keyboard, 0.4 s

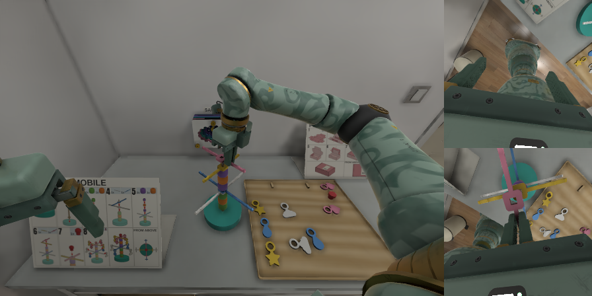R 23 297 368, -6 100 6, 68 0 74, 6. L -233 218 92, 0 100 0, 89 0 46, 110. Base. Head -27 34. Camera 616, 0 57 83, 100 0 0

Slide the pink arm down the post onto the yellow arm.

R> d2 f18 w6 x6
